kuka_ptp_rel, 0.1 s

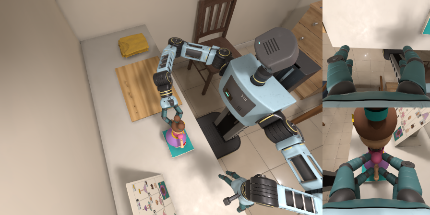R joints 91 47 -76 104 -61 59 -122, 474 -12 213, 5 77 -63, 100 -7 0, 20, tips 19 -17 130, 19 19 131, -19 12 129, -19 -11 129. L joints 123 80 -95 113 -73 113 -54, 377 362 211, 0 0 -100, 0 -100 0, 112, tips 19 66 131, 19 -66 131, -19 -66 131, -19 66 131. Torso joints 581. Base. Camera 635 244 945, -16 -43 -89, -92 39 -2

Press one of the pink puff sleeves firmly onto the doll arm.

R: PTP_REL {A1 -0.14, A2 -0.45, A3 0.14, A4 -0.63, A5 0.33, A6 0.45, A7 -0.77}
R: GRIP(5.1)
